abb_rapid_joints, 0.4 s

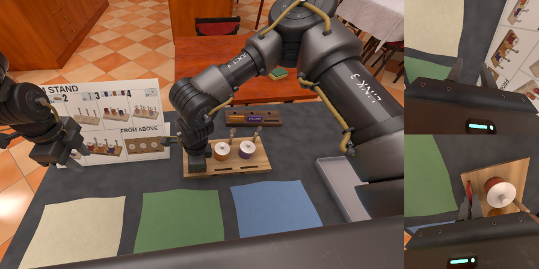R joints 103 -1 -113 117 -64 2 117, 382 -22 70, 0 0 -100, 100 -2 0, 5. L joints 122 46 -117 137 -72 12 -94, 389 297 171, 0 0 -100, 100 -3 0, 40. Torso joints 657. Base. Head -7 53. Camera 124 -9 585, 60 -7 -80, -12 -99 0
T_ROB_R: MoveAbsJ [103.2,-1.1,-112.6,117.3,-64.0,1.5,117.5], vmax, fine, tool0;
T_ROB_R: g_MoveTo 5.1;
T_ROB_L: MoveAbsJ [121.6,46.5,-117.0,137.1,-72.2,12.0,-94.2], vmax, fine, tool0;
T_ROB_L: g_MoveTo 39.9;
Set_torso [657.4];
Set_base [0.0,0.0,0.0];
Set_head [-6.9,52.7];

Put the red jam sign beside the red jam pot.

T_ROB_R: MoveAbsJ [101.4,-1.6,-113.6,116.4,-63.8,-0.1,116.9], vmax, fine, tool0;
T_ROB_R: g_MoveTo 5.0;
Set_base [0.1,0.0,0.0];
